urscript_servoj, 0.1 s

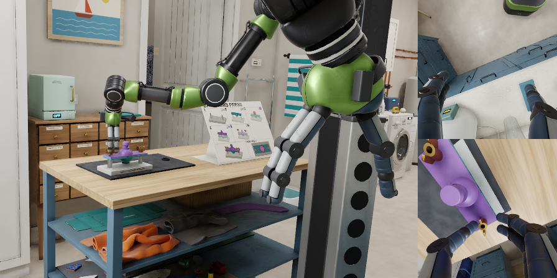R joints 6 26 70 -39 -87 -102, 629 -344 107, 0 0 -100, -9 100 0, 31, tips 0 -25 146, 12 24 146, -12 23 147. L joints 56 64 31 -36 -115 -66, 404 800 295, 0 0 -100, -100 0 0, 126, tips 0 75 145, 12 -74 147, -12 -74 147. Torso joints 775. Base. Camera 657 1206 420, -25 -95 -17, -97 24 6
servoj([0.1004, 0.4495, 1.2197, -0.6850, -1.5237, -1.7753]) # right
rq_move(192) # right
set_thumb([0.000, -0.025, 0.146]) # right
set_index([0.012, 0.024, 0.146]) # right
set_middle([-0.012, 0.023, 0.147]) # right
servoj([0.9760, 1.1164, 0.5468, -0.6298, -2.0158, -1.1519]) # left
rq_move(0) # left
set_thumb([0.000, 0.075, 0.145]) # left
set_index([0.012, -0.074, 0.147]) # left
set_middle([-0.012, -0.074, 0.147]) # left
set_torso([0.775])
set_base([0.000, 0.000, 0.0000])

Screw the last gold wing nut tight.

servoj([0.0793, 0.4117, 1.2789, -0.6878, -1.5503, -1.7783]) # right
rq_move(193) # right
set_thumb([0.000, -0.024, 0.145]) # right
set_middle([-0.012, 0.023, 0.146]) # right
servoj([0.9764, 1.1177, 0.5442, -0.6292, -2.0146, -1.1512]) # left
set_base([0.000, 0.000, -0.0002])
